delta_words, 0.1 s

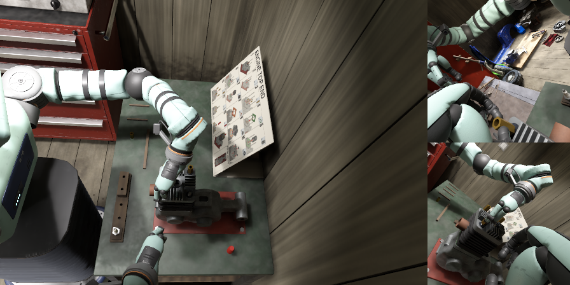R -40 716 146, 7 98 20, 34 -21 91, 14, tips 14 20 91, 14 58 92, 6 36 62. L -32 749 296, -2 100 -4, 33 5 94, 5, tips 15 -26 90, 16 -49 93, 6 -38 53. Base. Camera 1797, 11 85 52, 99 -13 0

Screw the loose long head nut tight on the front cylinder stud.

R away 1 tipaway 0 close 1t500500500i500500500m500500500 L right 1 away 2 ccw 30 open 3t500503500i499498499m500500501 B500500500
